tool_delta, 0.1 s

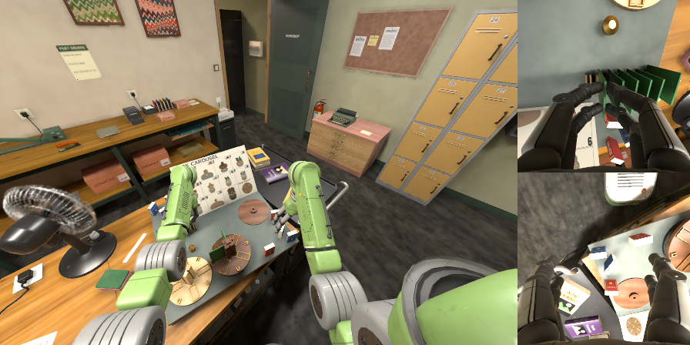R 137 593 396, 0 100 0, -97 0 -24, 126, tips 18 -74 147, 18 74 147, -18 74 147, -18 -74 147. L -329 679 466, -18 98 -10, -83 -21 -51, 0, tips 19 9 147, 18 -8 147, -18 -8 146, -18 8 147. Base. Head -14 40. Camera 803, 0 64 76, 100 0 0

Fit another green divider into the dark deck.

R500500500 L499501493t500490495i500516492m500516492r500483491
